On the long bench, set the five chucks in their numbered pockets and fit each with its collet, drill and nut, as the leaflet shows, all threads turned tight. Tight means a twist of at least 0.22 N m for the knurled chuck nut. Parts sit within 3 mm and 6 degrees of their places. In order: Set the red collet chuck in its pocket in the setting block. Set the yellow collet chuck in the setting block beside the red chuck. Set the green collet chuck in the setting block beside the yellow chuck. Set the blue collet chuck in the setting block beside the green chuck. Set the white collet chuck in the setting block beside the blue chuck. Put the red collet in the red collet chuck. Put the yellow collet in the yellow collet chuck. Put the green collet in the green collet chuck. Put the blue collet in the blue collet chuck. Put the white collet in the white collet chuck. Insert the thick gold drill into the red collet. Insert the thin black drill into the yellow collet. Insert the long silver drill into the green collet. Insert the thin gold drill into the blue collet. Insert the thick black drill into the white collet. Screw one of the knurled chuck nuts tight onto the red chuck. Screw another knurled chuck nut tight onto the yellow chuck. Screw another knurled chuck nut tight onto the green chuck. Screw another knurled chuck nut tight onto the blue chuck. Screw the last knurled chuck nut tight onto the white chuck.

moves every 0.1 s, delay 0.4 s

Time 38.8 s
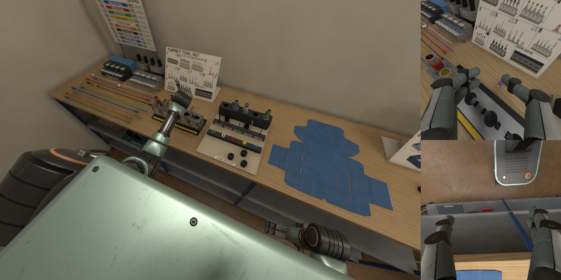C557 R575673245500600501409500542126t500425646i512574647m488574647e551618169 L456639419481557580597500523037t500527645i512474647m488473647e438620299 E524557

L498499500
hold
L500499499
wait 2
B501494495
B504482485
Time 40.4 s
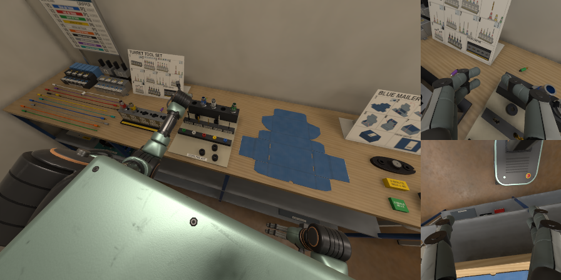C557 R575673245500600501409500542126t500425646i512574647m488574647e549618171 L455639418481557580597500523037t500527645i512474647m488473647e432620298 E524557

B507460467
B505473477
B503487489
hold
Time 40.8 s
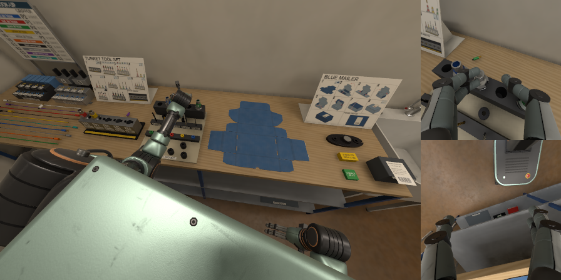C557 R575673245500600501409500542126t500425646i512574647m488574647e547618171 L455639419480557580597500524037t500527645i512474647m488473647e432620299 E524557

hold
hold
hold
hold
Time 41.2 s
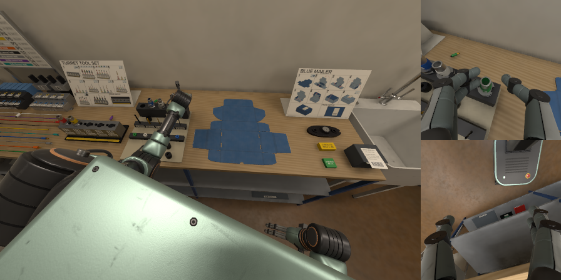C557 R574673246500600501409499542126t500425646i512574647m488574647e548618170 L454639419480557580597500524037t500527645i512474647m488473647e435620300 E524557

hold
hold
hold
L496504500
